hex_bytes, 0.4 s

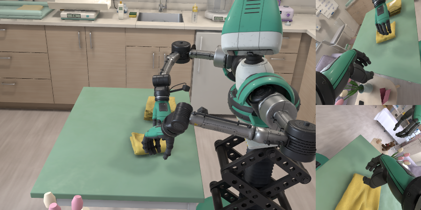R 51 759 1216, -1 100 1, 7 1 -100, 26, tips 15 29 124, 21 69 125, 4 71 125, -13 71 122, -28 73 109. L 30 666 947, 0 100 1, 60 1 -80, 27, tips 15 -29 123, 21 -70 125, 4 -71 125, -12 -71 122, -28 -73 109. Base. Camera 850, 1 46 89, 100 -3 0

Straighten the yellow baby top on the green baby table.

8037FE8588587F87CCAA17FC7B980B8008118068008008008008008008008008008C24E08A58768198EFAA47FC8568197FD7FF80D80080F808800800800800800800800800800
